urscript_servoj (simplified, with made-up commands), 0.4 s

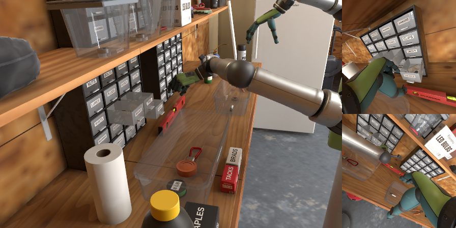R joints 143 23 -97 90 -68 79 -133, 462 0 423, 0 0 -100, 92 38 0, 96, tips 15 -12 123, 21 106 124, 4 106 125, -13 107 122, -28 104 102. L joints 116 29 -119 79 53 -83 120, 737 285 209, 47 15 -87, -41 -84 -37, 31, tips 15 -15 125, 15 -79 126, 7 -44 74, -10 -40 66, -22 -39 60. Camera -109 1143 653, 65 -63 -42, -71 -70 -6
right: servoj([2.4981, 0.4093, -1.6913, 1.5661, -1.1810, 1.3702, -2.3287])
right: rq_move(0)
right: set_thumb([0.015, -0.012, 0.123])
right: set_index([0.021, 0.106, 0.124])
right: set_middle([0.004, 0.106, 0.125])
right: set_ring([-0.013, 0.107, 0.122])
right: set_little([-0.028, 0.104, 0.102])
left: servoj([2.0194, 0.5087, -2.0818, 1.3835, 0.9236, -1.4421, 2.0898])
left: rq_move(172)
left: set_thumb([0.015, -0.015, 0.125])
left: set_index([0.015, -0.079, 0.126])
left: set_middle([0.007, -0.044, 0.074])
left: set_ring([-0.010, -0.040, 0.066])
left: set_little([-0.022, -0.039, 0.060])

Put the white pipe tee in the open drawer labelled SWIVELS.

halt
